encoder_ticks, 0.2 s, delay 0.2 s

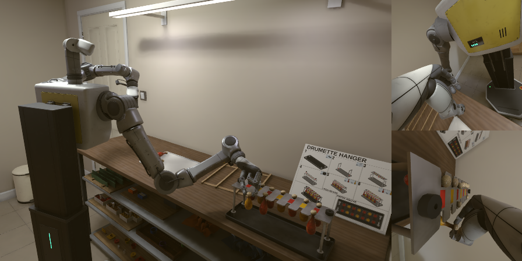R joints -3 31 50 92 -36 -96 3, 112 -823 173, -77 -9 -63, 12 -99 -1, 6, tips 16 35 134, 17 66 135, 7 48 68, -12 46 60. L joints 97 40 -65 121 132 -64 -45, 374 -68 388, 0 0 -100, 79 61 0, 35, tips 14 -25 134, 25 -77 136, 7 -76 135, -11 -44 71. Torso joints 874. Base. Camera -832 -964 691, 89 36 -27, 38 -92 2
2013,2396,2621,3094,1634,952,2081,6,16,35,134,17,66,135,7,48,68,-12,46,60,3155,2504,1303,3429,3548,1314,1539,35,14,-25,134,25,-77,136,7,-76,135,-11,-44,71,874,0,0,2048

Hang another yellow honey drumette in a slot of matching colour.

2024,2404,2612,3073,1623,949,2091,0,15,44,131,18,59,133,7,48,68,-11,46,60,3155,2503,1303,3428,3549,1314,1538,35,14,-25,134,25,-77,136,7,-76,135,-11,-43,70,874,0,0,2048
